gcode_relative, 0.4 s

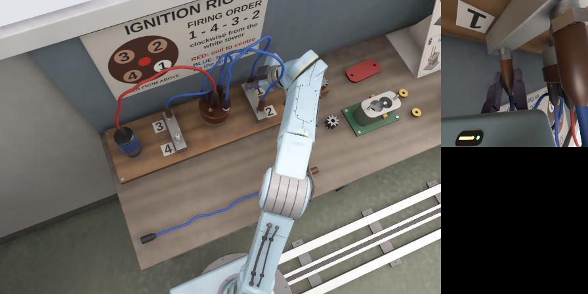R 620 -245 96, 45 54 -71, -77 64 0, 19. Base. Camera 190 44 939, 31 -15 -94, -38 -92 2

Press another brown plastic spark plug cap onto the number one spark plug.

G91 G1 X0.1 Y0.1 Z-1.4 A0.1 B-0.1 C0.1 S33.2
